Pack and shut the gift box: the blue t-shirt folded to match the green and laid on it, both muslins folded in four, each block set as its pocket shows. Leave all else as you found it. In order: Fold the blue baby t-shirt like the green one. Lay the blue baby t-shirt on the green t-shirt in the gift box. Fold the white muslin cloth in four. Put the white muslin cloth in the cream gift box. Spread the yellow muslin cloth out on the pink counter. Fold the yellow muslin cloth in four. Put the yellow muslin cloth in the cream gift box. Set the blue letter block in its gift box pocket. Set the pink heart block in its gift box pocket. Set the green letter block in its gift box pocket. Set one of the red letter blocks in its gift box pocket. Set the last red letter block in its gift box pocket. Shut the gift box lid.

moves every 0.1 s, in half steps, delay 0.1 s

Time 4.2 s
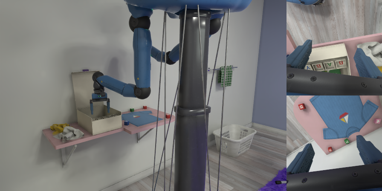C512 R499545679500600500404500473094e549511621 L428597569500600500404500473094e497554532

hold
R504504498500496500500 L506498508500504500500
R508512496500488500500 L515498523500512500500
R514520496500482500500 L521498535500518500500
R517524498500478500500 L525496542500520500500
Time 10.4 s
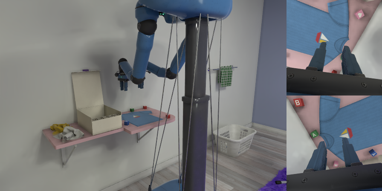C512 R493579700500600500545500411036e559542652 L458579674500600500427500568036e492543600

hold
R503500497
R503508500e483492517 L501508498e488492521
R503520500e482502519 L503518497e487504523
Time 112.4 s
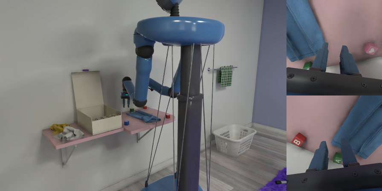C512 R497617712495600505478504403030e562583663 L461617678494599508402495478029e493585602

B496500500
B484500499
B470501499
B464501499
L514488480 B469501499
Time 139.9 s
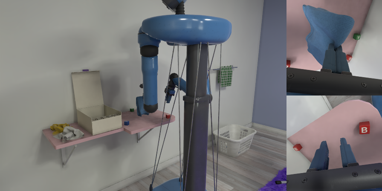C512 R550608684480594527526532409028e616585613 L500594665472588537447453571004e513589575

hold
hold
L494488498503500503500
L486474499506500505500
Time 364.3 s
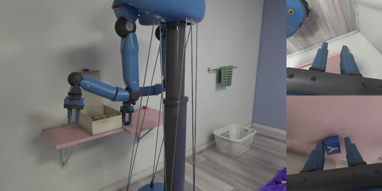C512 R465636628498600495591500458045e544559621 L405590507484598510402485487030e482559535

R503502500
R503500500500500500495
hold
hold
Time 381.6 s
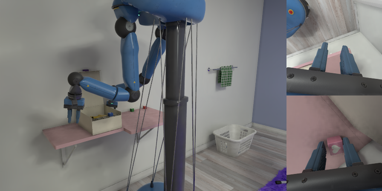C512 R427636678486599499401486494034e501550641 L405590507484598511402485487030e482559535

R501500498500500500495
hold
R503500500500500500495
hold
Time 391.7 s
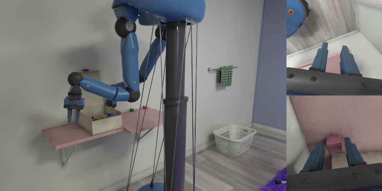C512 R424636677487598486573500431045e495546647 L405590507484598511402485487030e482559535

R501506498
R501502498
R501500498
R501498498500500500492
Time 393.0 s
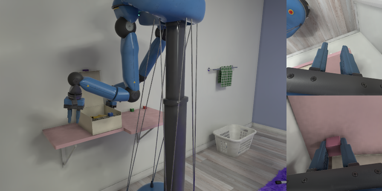C512 R424637677487598486573500431029e495546647 L405590507484598510402485487030e482559535

hold
R503498500500500500490
hold
R501498498
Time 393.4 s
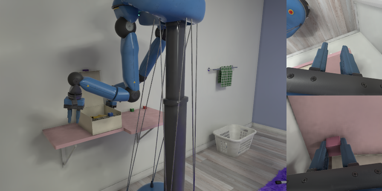C512 R424637677487598486573500431029e495546647 L405590507484598510402485487030e482559535

hold
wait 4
R504490501
R506482499
R507476501
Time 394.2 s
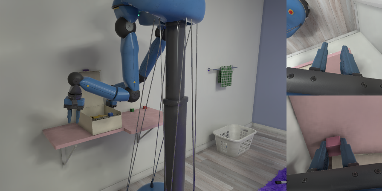C512 R425635677487598486573500431029e496547646 L405590507484598510402485487030e482559535

R508474499
R510476500
R512482502
R519486502
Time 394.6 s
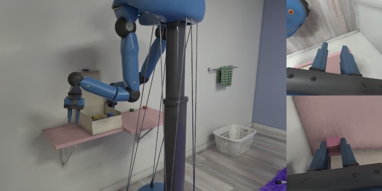C512 R426630677487598487573501431029e500549645 L405590507484598511402485487030e482559535

R529488503
R545492505500502500500
R557492506500506500500
R567494506500506500500
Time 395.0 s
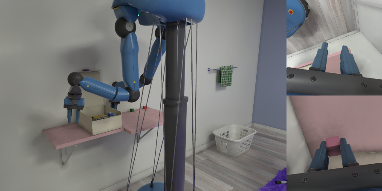C512 R435628678486598487571500430029e508553641 L405590507484598511402485487030e482559535

R573494508500506500500
R575496507498506499500
R573498505498506499500
R569498505500506500500
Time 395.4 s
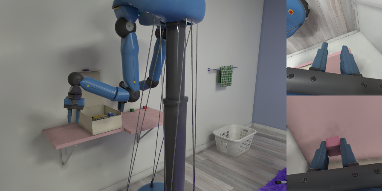C512 R451627680486598487568500427029e520557636 L405590507484598511402485487030e482559535

R567500503500506500500
R569504505500506500500
R571508504500506500500
R570510503501506498500
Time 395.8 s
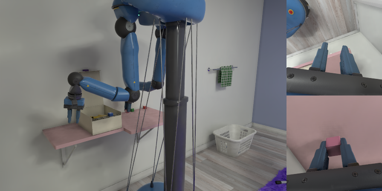C512 R466628681485598487565500424029e529559630 L405590507484598511402485487030e482559535

R567512503501506498500
R560514503500506500500
R550516502500506500500
R533514501
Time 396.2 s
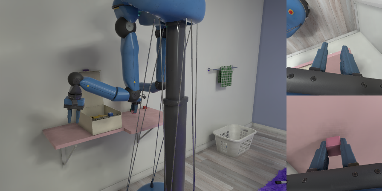C512 R479631682484598488561500421029e534559625 L405590507484598511402485487030e482559535

R521514499
R513514500
R510516500
R507516501
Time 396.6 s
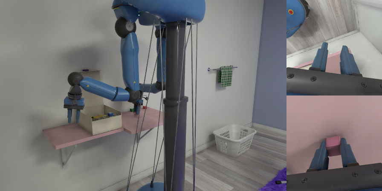C512 R482635682485598488561500421029e535559624 L405590507484598511402485487030e482559535

R506512499
R504506498
hold
R501500498
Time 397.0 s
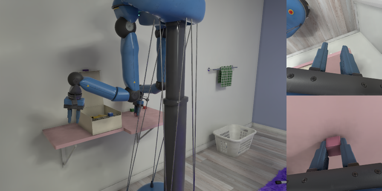C512 R483637682485598488561500421029e535559624 L405590507484598511402485487030e482559535

hold
hold
R501500498500500500510
R501500498500500500506
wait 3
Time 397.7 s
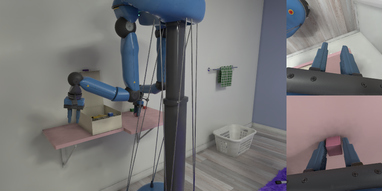C512 R483637682485598488561500421039e535559624 L405590507484598510402485487030e482559535

hold
R502498501500500500506
hold
hold
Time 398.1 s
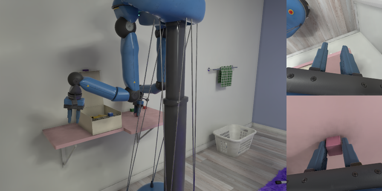C512 R483637682485598488561500421035e535559624 L405590507484598511402485487030e482559535

R501500498
R501500498500500500506
hold
hold
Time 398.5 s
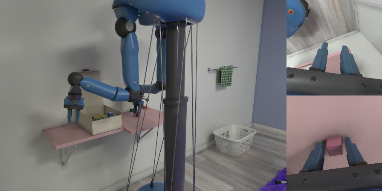C512 R483637682485598488561500421047e535559624 L405590507484598511402485487030e482559535

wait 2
R501498498504500495500
R501498498508500491500
R503498500511500486500
R503496500515500481500
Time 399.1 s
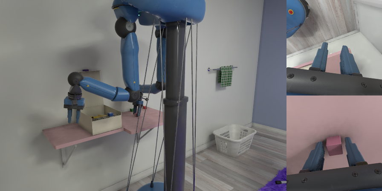C512 R483637682490599492561500421047e535559623 L405590507484598510402485487030e482559535

R503496500518500478500
R501498498518500478500
R501498498515500479500
R503500500515500479500
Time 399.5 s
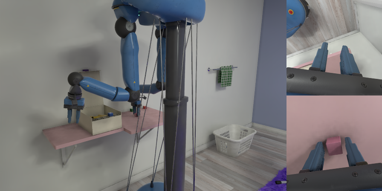C512 R483636682506600505561500421047e534559624 L405590507484598510402485487030e482559535

R502500501518500478500
R502500501518500478500
R501498498515500479500
R503498497516500477500
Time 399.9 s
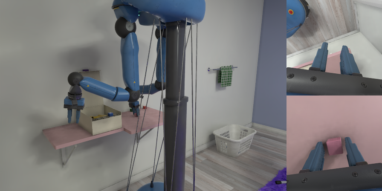C512 R483636682522596517561500421047e531559625 L405590507484598510402485487030e482559535

R501498498518500478500
R503500500516500480500
R502500501516500480500
R503498500515500479500
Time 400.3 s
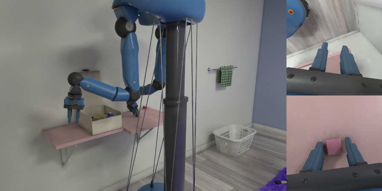C512 R483636682538588529561500421047e526558627 L405590507484598510402485487030e482559535

R501498498515500479500
R501500498515500481500
R500498500514500483500
R503498500511500483500
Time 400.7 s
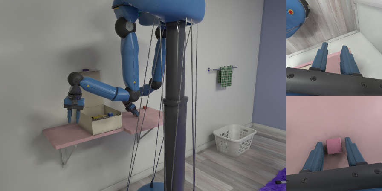C512 R483636682550577538561500421047e520557629 L405590507484598510402485487030e482559535

R501500498510500485500
R501500498511500486500
R503498500510500488500
R503498500508500491500
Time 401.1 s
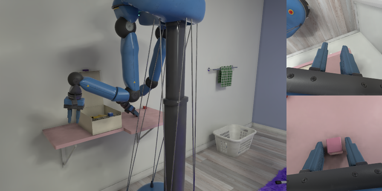C512 R483636683559567545561500421047e513556631 L405590507484598510402485487030e482559535

hold
R501498498
hold
hold
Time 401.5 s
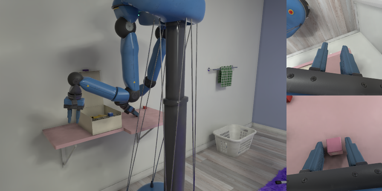C512 R483636682561565546561500420047e512555631 L405590507484598511402485487030e482559535

R501500498
R500500497500500500497
hold
R500498497
R501500498500500500494
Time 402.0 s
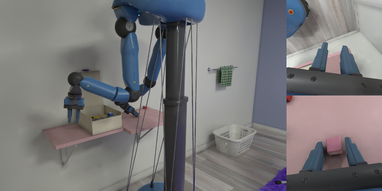C512 R483636682561565546561499420044e511555631 L405590507484598511402485487030e482559535

R501500498
hold
R501498498500500500493
hold
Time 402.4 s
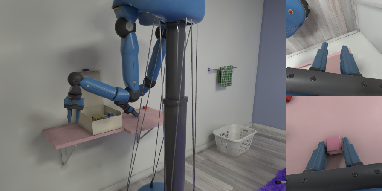C512 R483636682561564546561499420031e511555631 L405590507484598511402485487030e482559535

hold
R503500500500500500494
hold
R501500498500500500490
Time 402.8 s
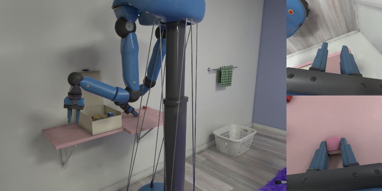C512 R483636682561564546561499420029e511555631 L405590507484598511402485487030e482559535

hold
hold
hold
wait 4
R503494500497500503500
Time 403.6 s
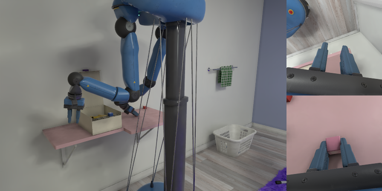C512 R483636682561564546561499420029e511555631 L405590507484598511402485487030e482559535

R503490500496500505500
R503488500498500506500
R501486498496500507500
R501488498494500508500
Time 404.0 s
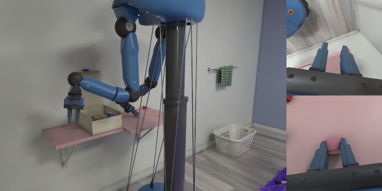C512 R483634682558568544561500421029e516557630 L405590507484598511402485487030e482559535

R501490498491500511500
R503492500486500517500
R501494498484500523500
R501494498481500526500
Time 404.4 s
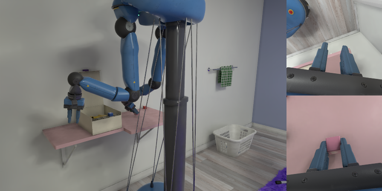C512 R483632682549579537561499421029e523558628 L405590507484598511402485487030e482559535

R501494498479500529500
R501496498479500529500
R501498498480500528500
R500498500478500526500
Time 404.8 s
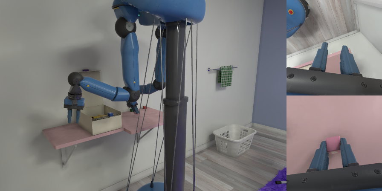C512 R483631682530593523561500421029e531559625 L405590507484598511402485487030e482559535

R500498500477500528500
R501498498479500529500
R503498497479500529500
R501498498479500529500
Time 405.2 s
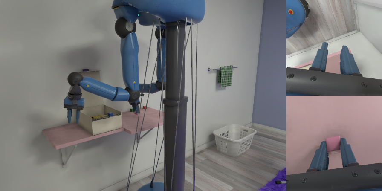C512 R483631682509599507561500421029e535559623 L405590507484598511402485487030e482559535

R500500500479500529500
R501502498476500529500
R501502498476500529500
R501502498479500529500
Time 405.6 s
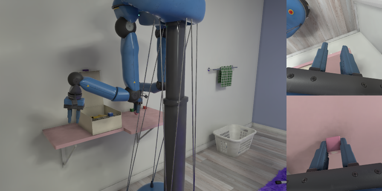C512 R483631682486598489561500421029e535559623 L405590507484598511402485487030e482559535

R501502498480500528500
R501504498478500526500
R501504498478500526500
R500506500481500526500
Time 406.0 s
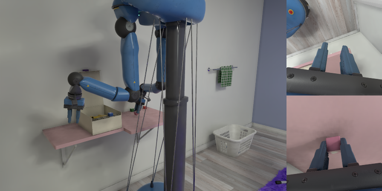C512 R483632682466590474561500421029e534559626 L405590507484598511402485487030e482559535

R501508498481500526500
R501506498482500522500
R501506498487500515500
R500506500492500509500
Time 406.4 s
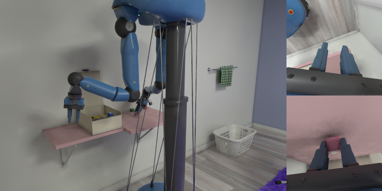C512 R482634682452580463561500421029e533559631 L405590507484598511402485487030e482559535

R501508498495500506500
R501508498
R501506498497500503500
R501506498
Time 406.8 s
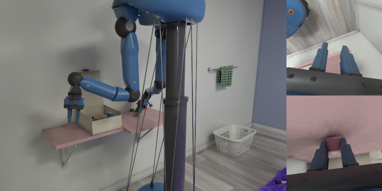C512 R482635681450577461561500421029e532558634 L405590507484598511402485487030e482559535

R503504500
hold
hold
hold
R501500498502500501510
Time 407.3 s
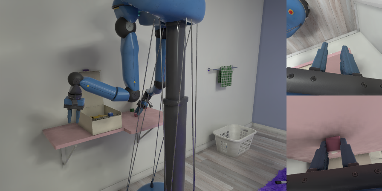C512 R482636682449577460561499421029e532558634 L405590507484598510402485487030e482559535

R501500498500500503506
hold
R501498498500500500500
hold
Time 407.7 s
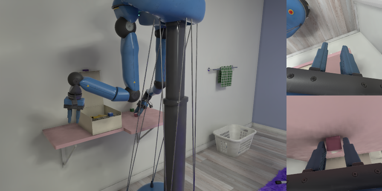C512 R482636681449576461561500421039e532558634 L405590507484598510402485487030e482559535

R501500498
R501500498500500500511
hold
hold
hold
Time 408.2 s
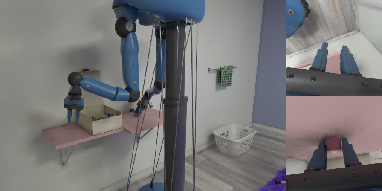C512 R482636681449576461561500421039e532558634 L405590507484598511402485487030e482559535

hold
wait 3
R502500501501500498500
R502500501504502495500
R501498498508502491500
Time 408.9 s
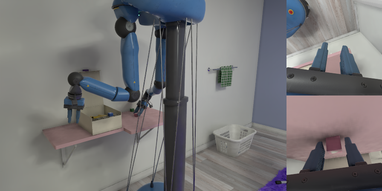C512 R482636682450577461561500421046e532558633 L405590507484598510402485487030e482559535

R501500496511500486500
R501500498514500483500
R501500498514500483500
R501500498514500483500
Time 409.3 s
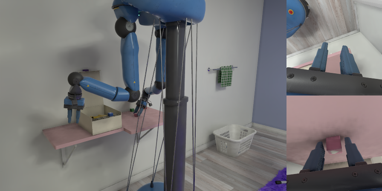C512 R482636681458585469561500420046e533559628 L405590507484598510402485487030e482559535

R503500500514500483500
R503500500514500483500
R502498501515500481500
R501500498515500481500
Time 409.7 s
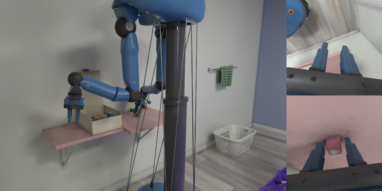C512 R483636681470593478561500421046e534559625 L405590507484598510402485487030e482559535

R501500498514500483500
R501500498514500483500
R503498500514500483500
R503500500513500485500
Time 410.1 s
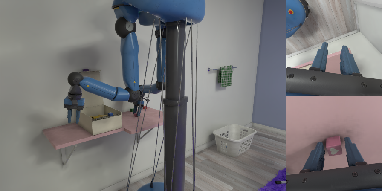C512 R483636681484598489561501421046e535559623 L405590507484598510402485487030e482559535

R501500498513500485500
R501500498511500486500
R503498500510500488500
R503498500506500492500
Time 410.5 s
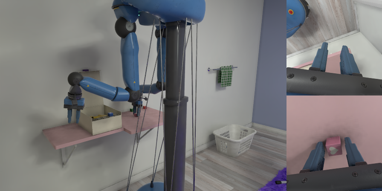C512 R483637682495600498561501421046e535559623 L405590507484598510402485487030e482559535

hold
hold
R501500498498500499500
R500502497500500497497
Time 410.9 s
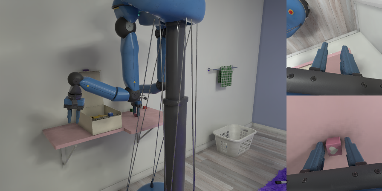C512 R483636682498600499561501421046e535559623 L405590507484598511402485487030e482559535

R497502497
R498500499498500499500
hold
hold
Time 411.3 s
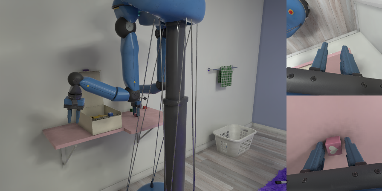C512 R482637681499600498561499421043e535559624 L405590507484598511402485487030e482559535

hold
R501498498500498500494
hold
hold
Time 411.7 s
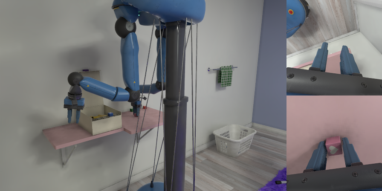C512 R482637681499600498561499421037e535559624 L405590507484598510402485487030e482559535

hold
R500500500500502500494
hold
R503500500
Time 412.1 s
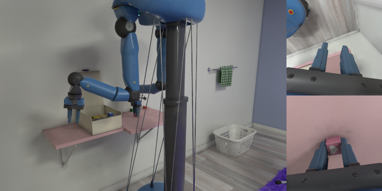C512 R482637681499600498561499421031e534559624 L405590507484598511402485487030e482559535

hold
R501498498502498501493
hold
R501500498500500500500
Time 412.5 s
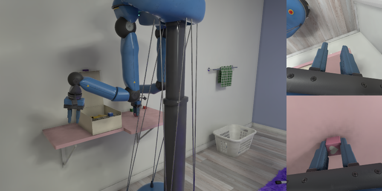C512 R482637681499600499562500421029e535559623 L405590507484598511402485487030e482559535

hold
R503500500500500500490
hold
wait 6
R500490497
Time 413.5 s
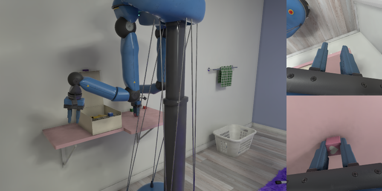C512 R482637681499600499561499421029e535559623 L405590507484598511402485487030e482559535

R500480497
R500472497
R501470496
R502466494
